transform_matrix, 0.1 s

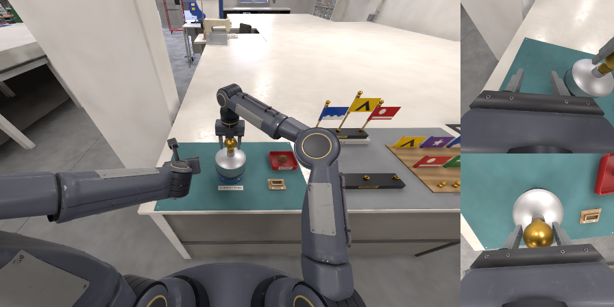R 571 0 191, 0 0 -100, -5 -100 0, 63. L 474 172 202, 80 18 -57, 21 -98 0, 56. Base. Head 0 45. Camera 54 1 664, 71 0 -71, 0 -100 0
right matrix: 0.999 -0.047 -0.001 0.571 -0.047 -0.999 -0.004 0.000 -0.001 0.004 -1.000 0.191; gripper: 0.063
left matrix: 0.555 0.214 0.804 0.474 0.121 -0.977 0.176 0.172 0.823 -0.001 -0.568 0.202; gripper: 0.056
base: 0.000 0.000 0.000
head: -0.001 0.785

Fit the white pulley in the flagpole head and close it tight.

right matrix: 0.999 -0.046 -0.002 0.572 -0.046 -0.999 -0.005 0.000 -0.002 0.005 -1.000 0.190; gripper: 0.023
left matrix: 0.555 0.214 0.804 0.474 0.121 -0.977 0.177 0.172 0.823 -0.001 -0.568 0.202
head: 0.002 0.784
